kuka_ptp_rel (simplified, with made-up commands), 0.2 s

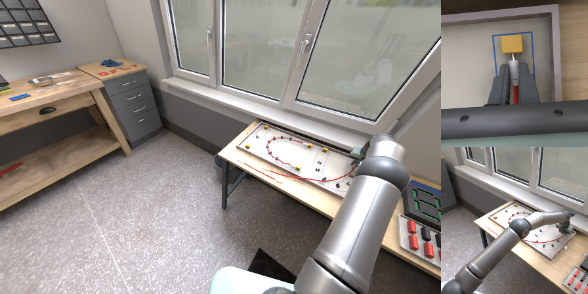R joints 28 63 -8 49 13 47 -13, 721 -394 31, 35 -15 -93, -41 -91 0, 10. Torso joints 349. Base. Camera 14 170 657, 72 17 -67, 23 -97 0

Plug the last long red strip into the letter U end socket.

PTP_REL {A1 0.11, A2 1.11, A3 -0.07, A4 -2.18, A5 -0.06, A6 1.08, A7 0.26}
GRIP(0.0)
